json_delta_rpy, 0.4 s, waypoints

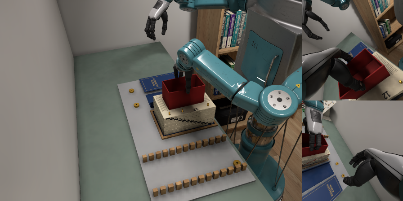R 479 -241 312, 0 0 -100, 91 41 0, 45, tips 15 17 124, 24 77 126, 6 77 126. L 448 -18 193, -3 -2 -100, 1 100 -2, 84, tips 15 2 125, 24 -98 127, 7 -95 125. Base. Camera 756 698 748, -18 -75 -64, -96 28 -5

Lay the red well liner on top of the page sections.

{"right": {"thumb": {"thumb_x": 0.0, "thumb_y": -0.2, "thumb_z": 0.0}, "index": {"index_x": 0.2, "index_y": -0.2, "index_z": 0.0}, "middle": {"middle_x": 0.0, "middle_y": 0.1, "middle_z": 0.0}}, "left": {"position": {"x": 0.0, "y": 0.0, "z": -9.4}, "grip": 0.72, "thumb": {"thumb_x": 0.3, "thumb_y": -10.8, "thumb_z": 1.0}, "index": {"index_x": -0.1, "index_y": 2.4, "index_z": 0.8}, "middle": {"middle_x": 0.0, "middle_y": 8.2, "middle_z": -0.1}}}
